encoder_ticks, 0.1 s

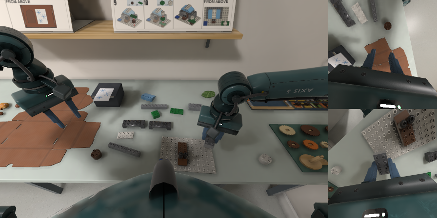R joints 105 46 -111 127 -88 76 -81, 346 -161 70, -1 -1 -100, 35 94 -1, 30. L joints 101 71 -89 124 -81 98 -75, 360 291 156, 0 0 -100, -79 62 0, 38. Torso joints 305. Base. Head 0 46. Camera 110 0 454, 70 0 -72, 0 -100 0
3242,2577,784,3499,1051,2917,1126,30,3197,2860,1033,3457,1128,3158,1195,38,305,0,0,2048,2048,2569

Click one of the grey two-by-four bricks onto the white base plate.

3226,2503,788,3496,1042,2894,1069,0,3197,2859,1033,3457,1129,3158,1195,38,305,0,0,2048,2047,2569
